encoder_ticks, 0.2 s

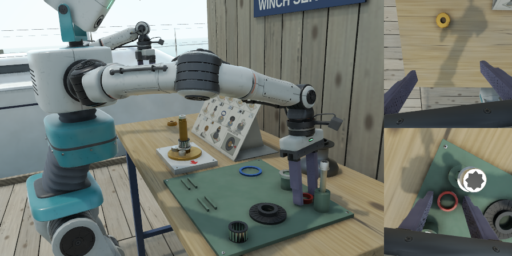R joints 105 66 -124 74 -86 73 -93, 482 -549 16, 2 -12 -99, -99 -15 0, 60. L joints 109 64 -89 93 -80 108 -149, 450 379 219, 0 0 -100, 0 -100 0, 128. Torso joints 365. Base. Camera -129 -1034 429, 48 83 -28, 86 -51 -5
3246,2800,642,2886,1073,2877,994,60,3291,2771,1041,3107,1138,3277,356,128,365,0,0,2048

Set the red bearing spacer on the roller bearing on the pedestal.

3246,2800,643,2887,1073,2877,989,31,3291,2772,1041,3107,1138,3277,356,128,365,0,0,2048
